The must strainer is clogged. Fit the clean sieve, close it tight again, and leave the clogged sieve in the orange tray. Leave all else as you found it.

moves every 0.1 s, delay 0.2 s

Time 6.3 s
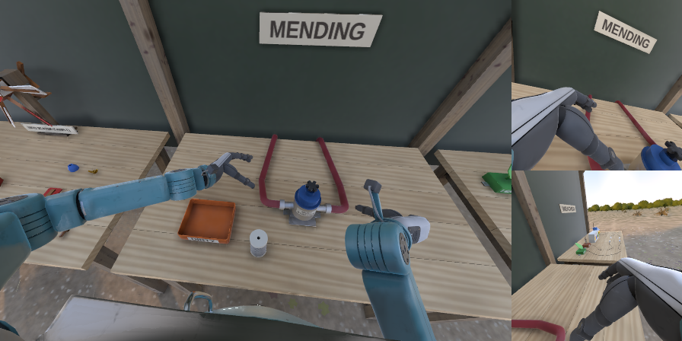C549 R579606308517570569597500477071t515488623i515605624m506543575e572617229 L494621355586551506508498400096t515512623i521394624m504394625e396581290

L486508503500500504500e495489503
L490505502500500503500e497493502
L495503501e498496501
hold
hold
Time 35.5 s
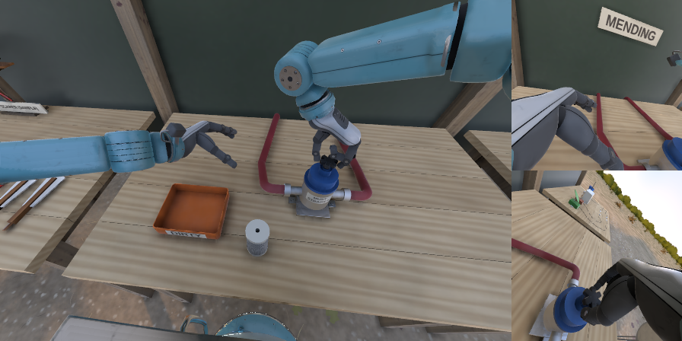C549 R545585332500600500592500460023t516520624i516572625m507544573e569514296 L485586345582557507509500400096t515512623i521394624m504394625e382550289

R500500500500456500500t501520495i503480495m500500497e514483490
R500500500500448500500t501530490i504470489
R500499501500446500500t502525492i503477492m500500497
R500499501500446500500t502527491i504475491m500500497e534487483
R501499500500447501500t502525492i504477492m500500497
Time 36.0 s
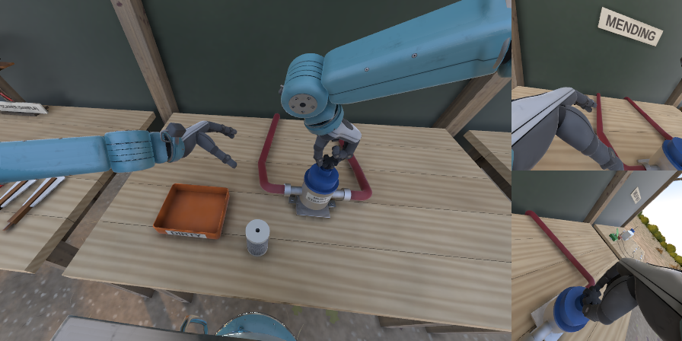C549 R545586332501600500596500527015t516525624i515566624m507544571e575508292 L485586345582557507509500400096t515512623i521394624m504394625e382550289

R500499500500447501500t502522494i503479494m500500497
R500499501500446500500t501518495i501483495m500500497e545502477
R500499500500446500500t501514497i501486497m500500497
R500500500500447500500t500510498i500490498m500500497
R500500500500450500500t500507499i501493499m500500497e542521477
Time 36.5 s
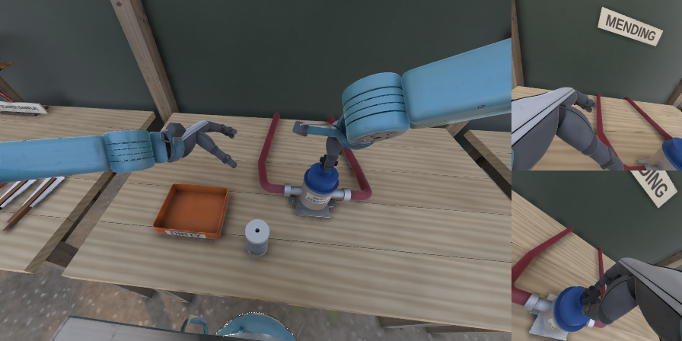C549 R544585332500600500531500595015t516525624i516567625m506544566e595506282 L485586345582557507509500400096t515512623i521394624m504394625e382550289

R500500500500453500500t500505499i501494499m500501498
R501500500499457500500t499503499i501496499m500501500
R500500500499461500500t499502499i501497499m500500502
R500500500500463501500t499501500m500499504e514525497
R500500500500463501500i500497500m500499504e514541503
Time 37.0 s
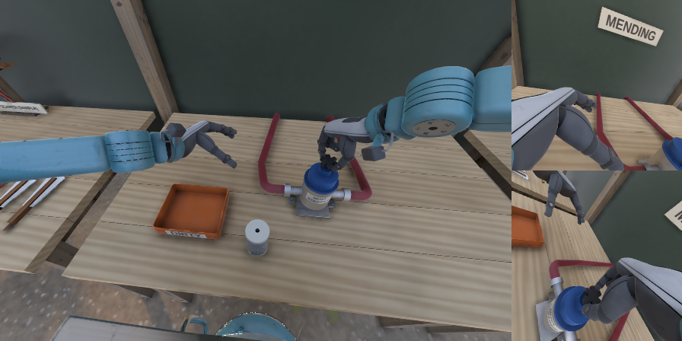C549 R545585332501600500449500586017t516525624i515569625m506545564e613513271 L485586345582557507509500400096t515512623i521394624m504394625e382550289

R500500500500461500500t500506499i501494499e508546508
R501500500500459499500t500508498i501492498m500501499e499540513
R501500500500454500500t499505499i501494499
R500500500500449500500t499503499i501495499
R500500500501446500500t499502500i501495499
